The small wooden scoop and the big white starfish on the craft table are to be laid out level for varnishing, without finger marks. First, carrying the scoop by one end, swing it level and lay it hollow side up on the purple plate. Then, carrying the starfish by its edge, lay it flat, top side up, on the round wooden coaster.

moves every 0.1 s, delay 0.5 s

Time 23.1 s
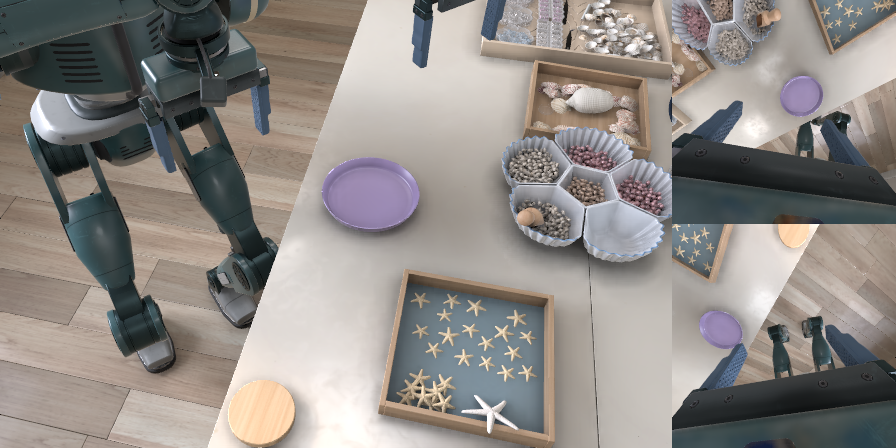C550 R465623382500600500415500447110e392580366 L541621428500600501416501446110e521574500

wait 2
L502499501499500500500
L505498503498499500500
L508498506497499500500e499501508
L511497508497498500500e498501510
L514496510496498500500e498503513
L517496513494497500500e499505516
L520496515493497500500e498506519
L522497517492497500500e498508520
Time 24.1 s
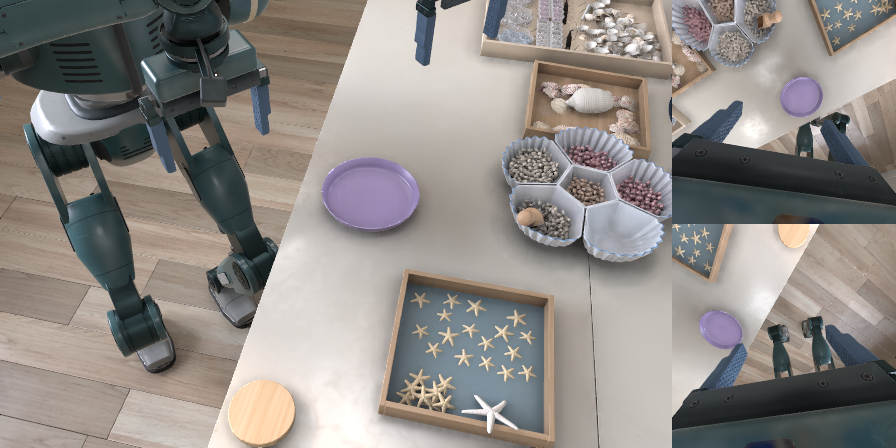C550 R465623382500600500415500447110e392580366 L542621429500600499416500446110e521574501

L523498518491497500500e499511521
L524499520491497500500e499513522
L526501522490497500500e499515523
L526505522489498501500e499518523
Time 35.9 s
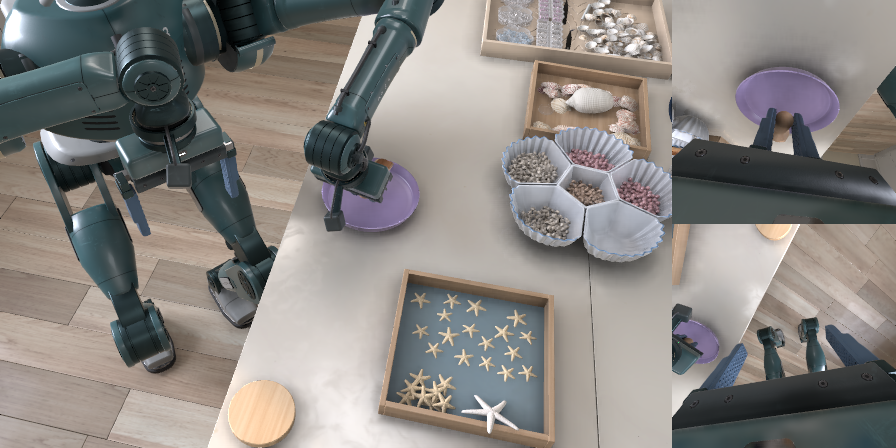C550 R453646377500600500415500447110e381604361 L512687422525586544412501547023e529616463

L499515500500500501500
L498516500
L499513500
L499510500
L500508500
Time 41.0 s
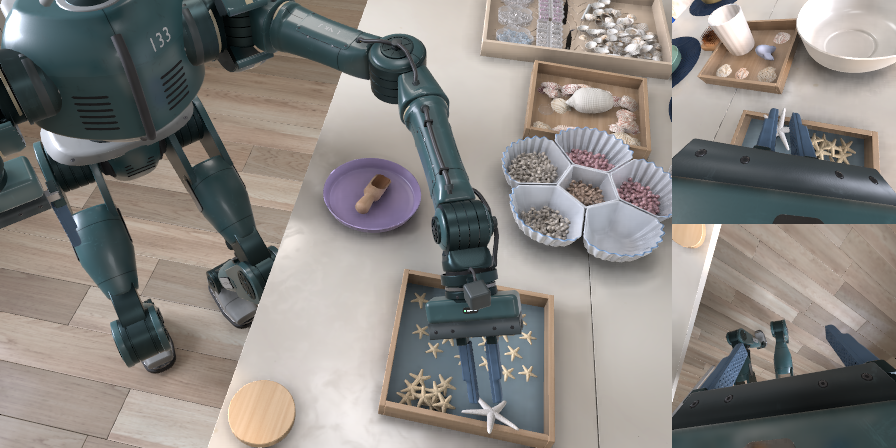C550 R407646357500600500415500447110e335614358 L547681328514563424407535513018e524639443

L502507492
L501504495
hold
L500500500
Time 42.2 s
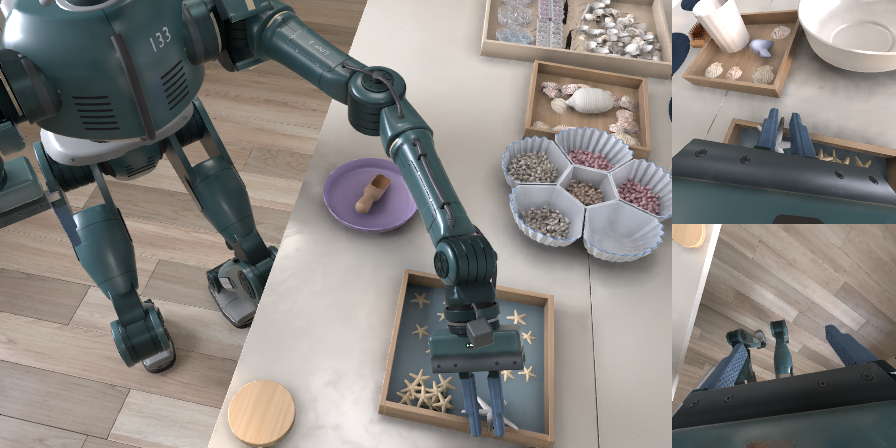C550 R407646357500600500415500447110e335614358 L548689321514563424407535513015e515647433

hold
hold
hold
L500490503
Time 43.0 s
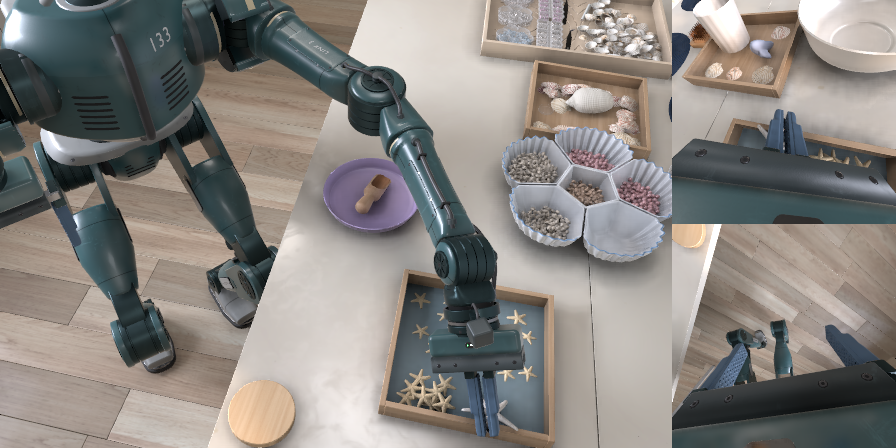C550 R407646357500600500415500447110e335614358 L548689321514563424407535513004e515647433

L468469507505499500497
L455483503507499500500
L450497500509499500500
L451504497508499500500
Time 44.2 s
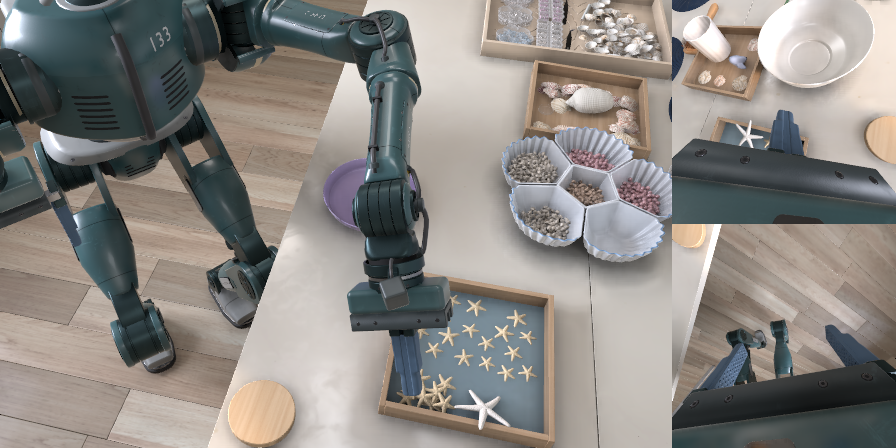C550 R407646357500600500415500447110e335614358 L523669325516573434407533515000e517626437

L534519506494499510500
L529517505495499508500
L523514504496499507500
L518512504497499505500
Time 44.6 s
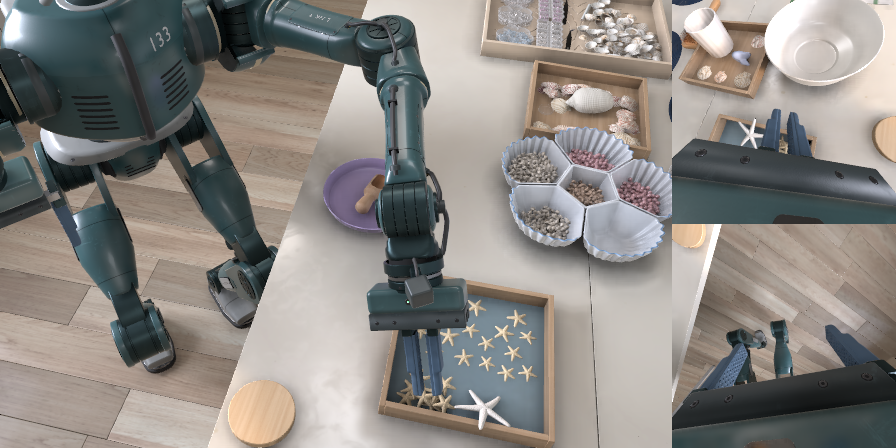C550 R407646357500600500415500447110e335614358 L529672327511572431405528513013e519629439

L511507502498499503500
hold
hold
hold
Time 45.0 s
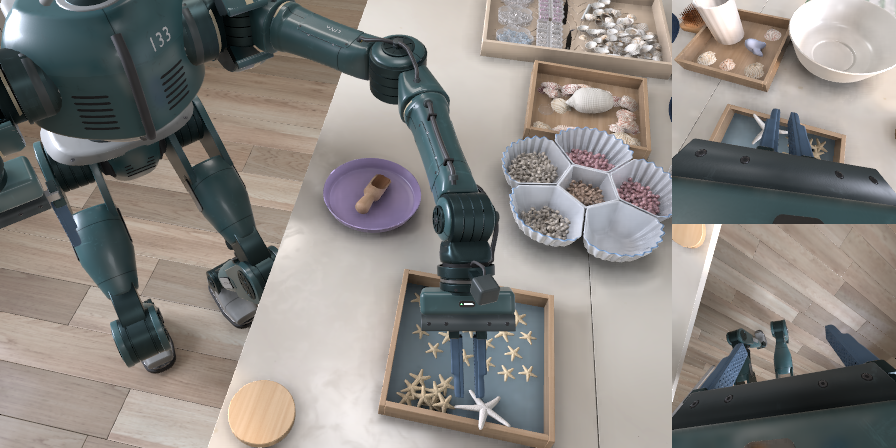C550 R407646357500600500415500447110e335614358 L543680329503567425402516509013e523639443

hold
L499507493
L498513486
L498515485
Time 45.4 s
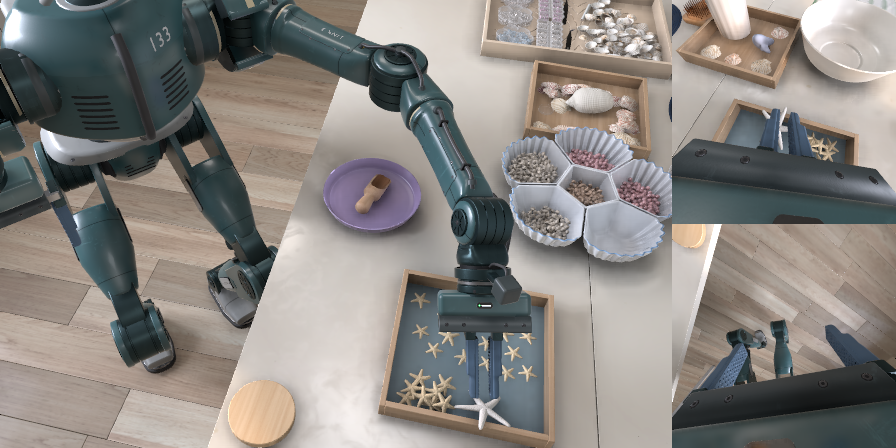C550 R407646357500600500415500447110e335614358 L547682330501565424401512508013e524643444

L500511488
L500509491
L500506492
L500503496
hold
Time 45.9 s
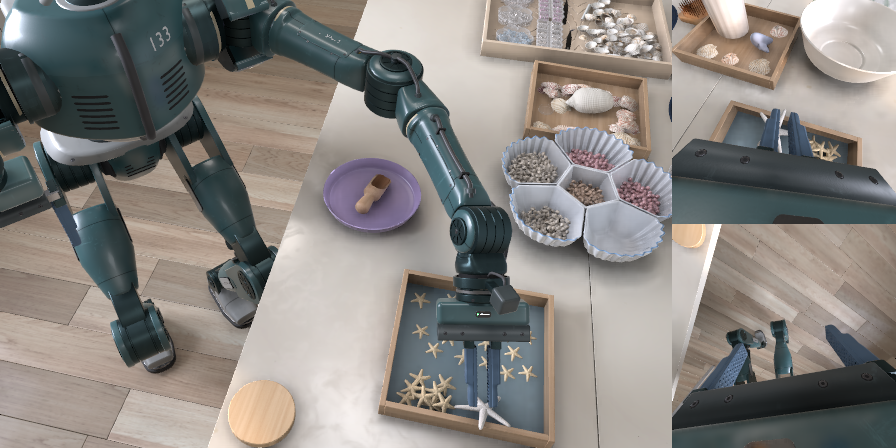C550 R407646357500600500415500447110e335614358 L546685327501565424401512508013e521645440

hold
hold
L500500500500500500497
L500500500500500500496
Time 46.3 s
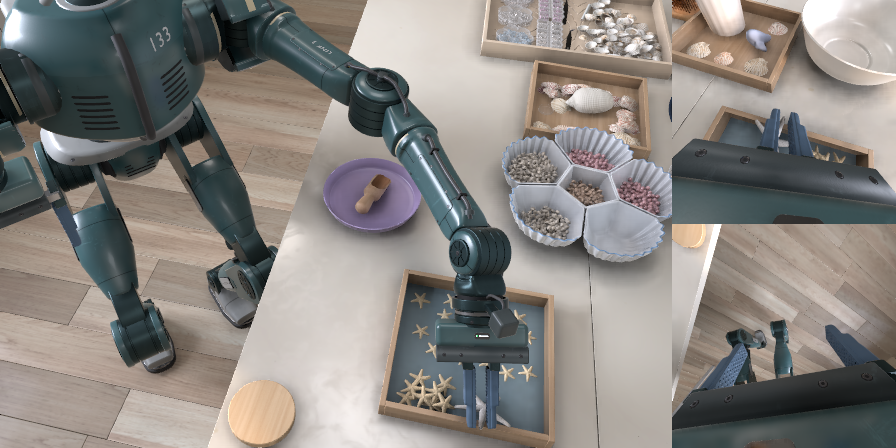C550 R407646357500600500415500447110e335614358 L546689323501565424401512508013e515648433

hold
L500500499500500500497
hold
L500500500
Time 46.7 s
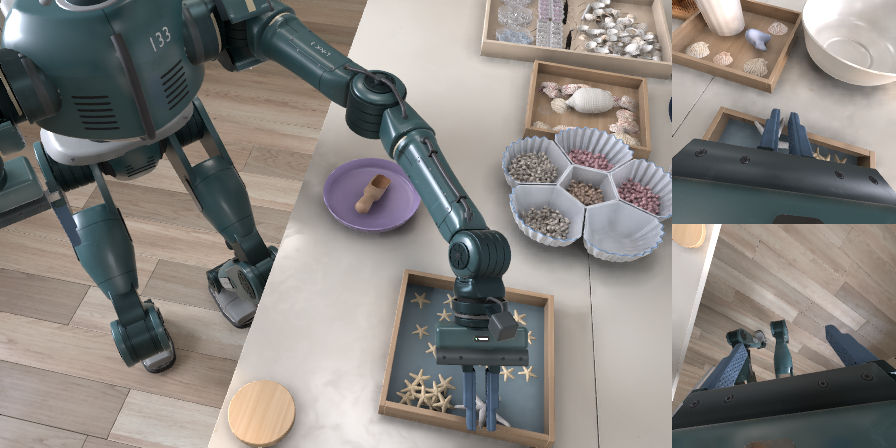C550 R407646357500600500415500447110e335614358 L546689323502565424401512508012e515648433

hold
hold
L500499501500500500496
L501497502
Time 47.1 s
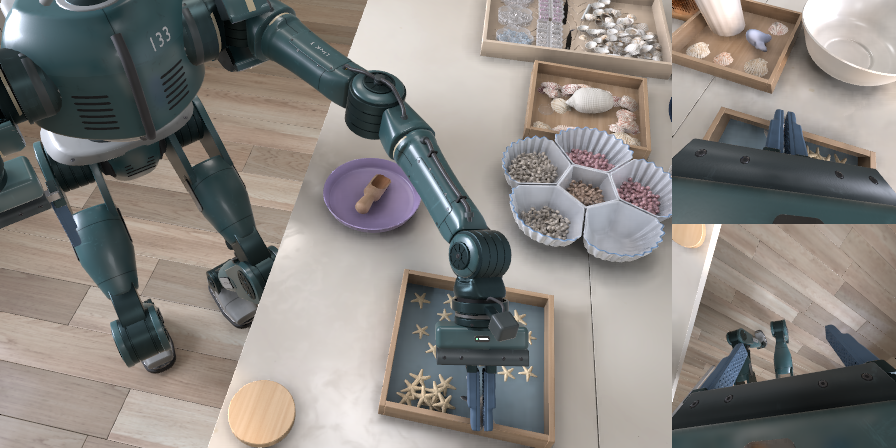C550 R407646357500600500415500447110e335614358 L546689323502565424401512508004e515648433

L502497505502500500500
L502499508504500500509
L502503509505500500500
L503506508505500500500
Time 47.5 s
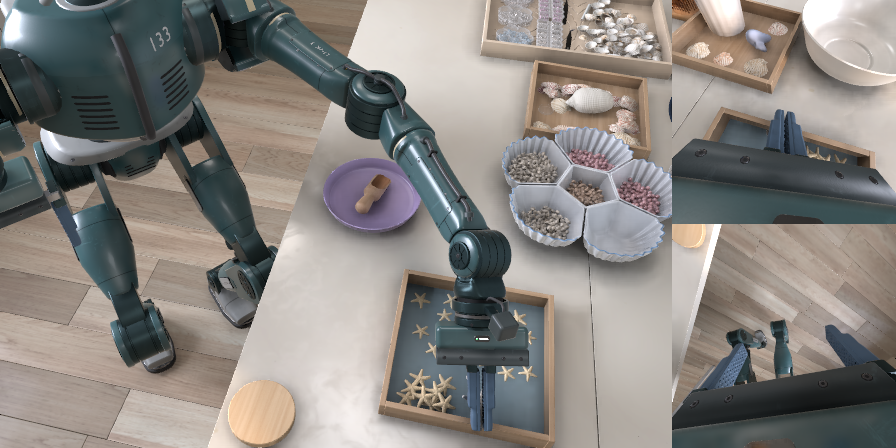C550 R407646357500600500415500447110e335614358 L546689323502565424401512508003e515648433

L503507507505500500500
L502510507505500500509
L501510505504500500500
L501509504503500500500
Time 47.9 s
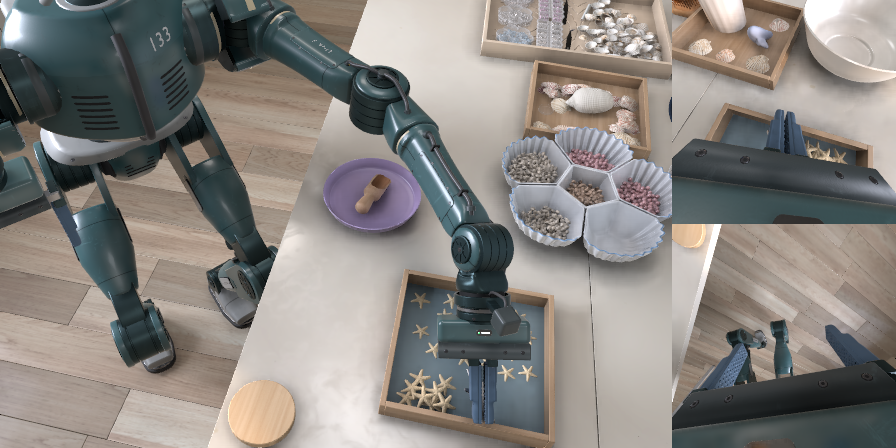C550 R407646357500600500415500447110e335614358 L547689325502568426401512509003e516647434

L501507503
L501506501500500500510
L501503500500500500500
hold
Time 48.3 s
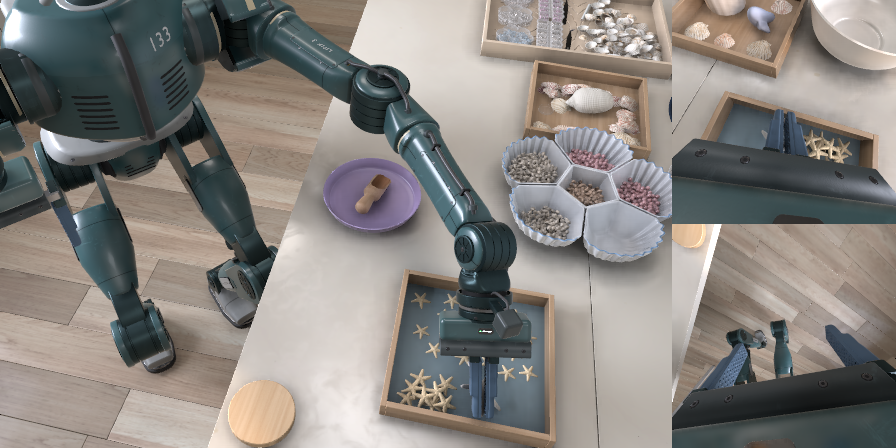C550 R407646357500600500415500447110e335614358 L548692328501573431401511509004e516647434

hold
L499500500
hold
hold
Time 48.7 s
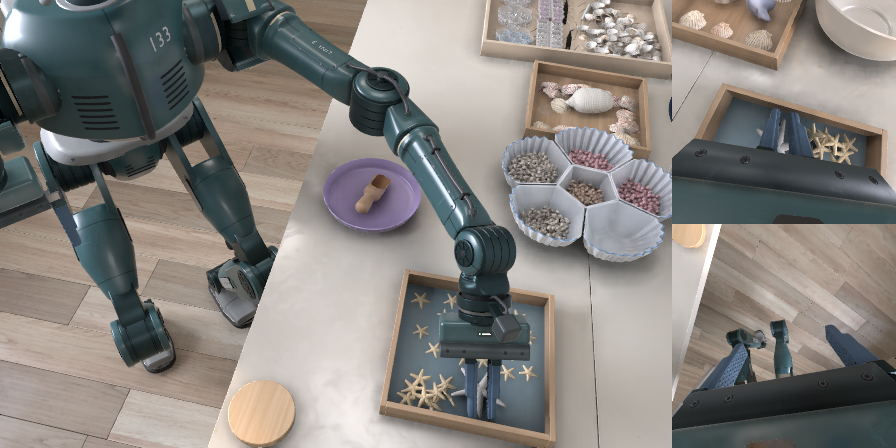C550 R407646357500600500415500447110e335614358 L548695329502574433401511510015e516648434

hold
L500493503e506492505
L501485506500498500500
L503483508500489501500
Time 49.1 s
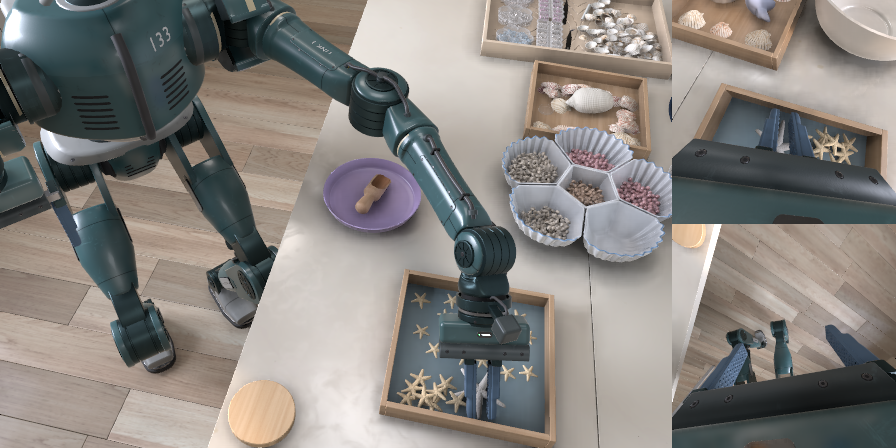C550 R407646357500600500415500447110e335614358 L548695329501574433401511510015e516648434

L503487507501479503503
L503492506501473504500
L503494505501471504500
L503497506501470504500
L503499506500470505500
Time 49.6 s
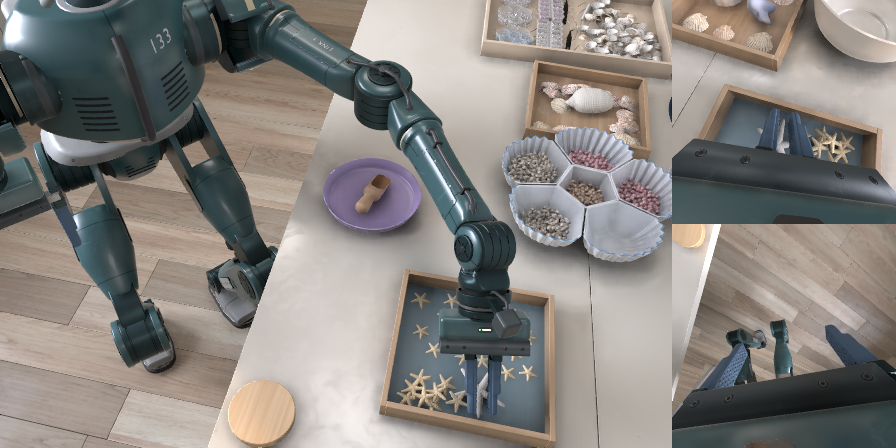C550 R407646357500600500415500447110e335615358 L548692330502574433401511509015e518645436

L503502507500470505500
L503504507501470505500e485493485
L503505507501470504500e482496482
L502505507501472503500e481501481
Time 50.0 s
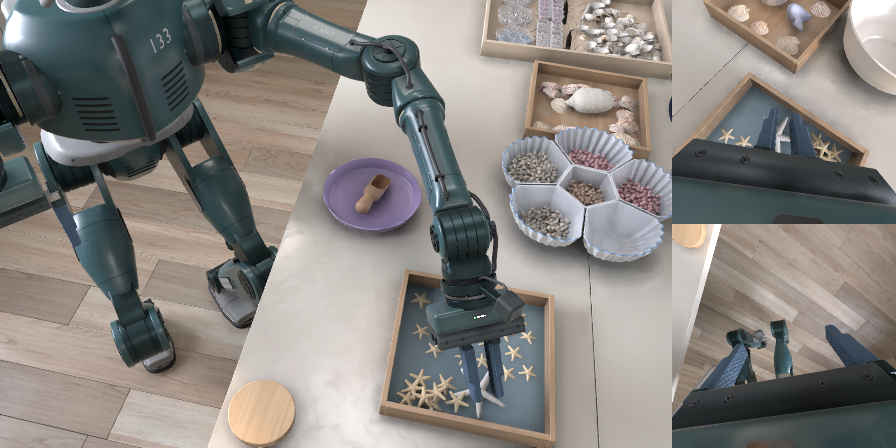C550 R407646357500600500415500447110e335615358 L550688333522575438404507474018e521637440

L501505505500482502500e488502489
L500501501500494501500
hold
L499500500
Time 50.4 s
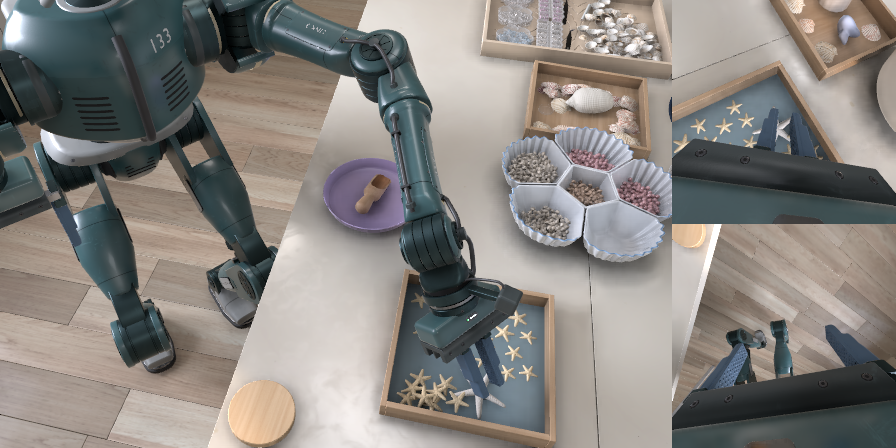C550 R407646357500600500415500447110e335614358 L551688336541578453423502436018e516633435

hold
hold
hold
L505507497
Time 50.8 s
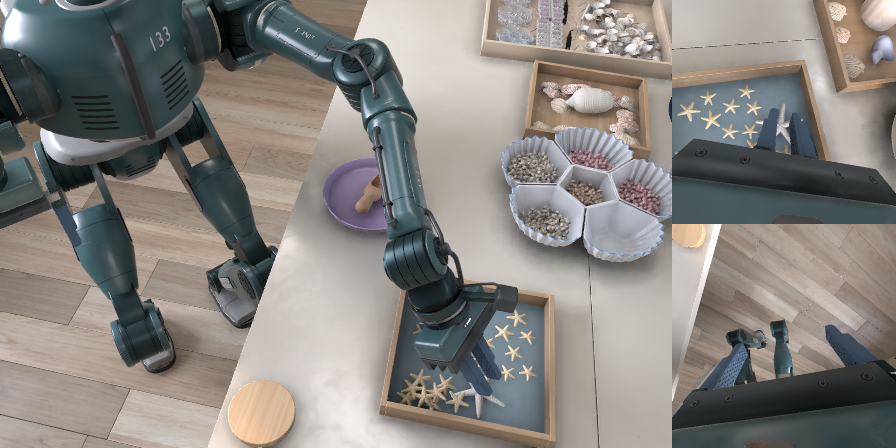C550 R407646357500600500415500447110e335614358 L551689338550579465443500418018e511633430

L509513495
L509515494
L507512495
L505509496
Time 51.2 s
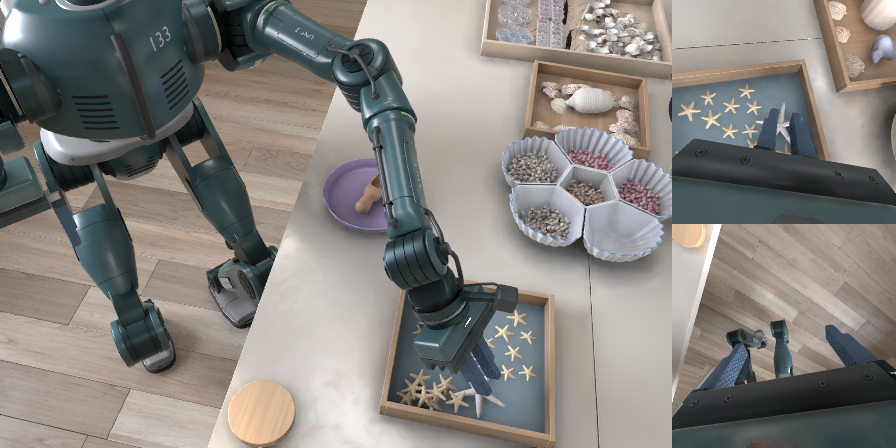C550 R407646357500600500415500447110e335614358 L551689338550579465443500418018e511633430

L505507498
L502504498
hold
L500501500
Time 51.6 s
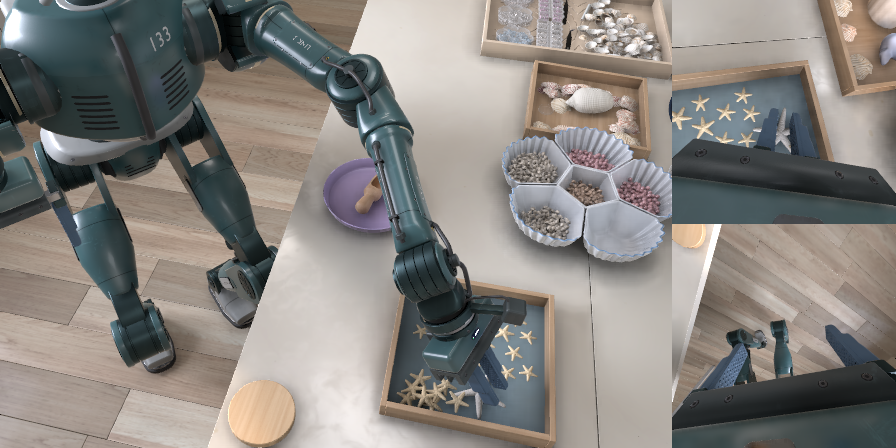C550 R407646357500600500415500447110e335614358 L554694336550580465443500418018e509637427

hold
L500501500500500500497
L500501500500500500496
hold
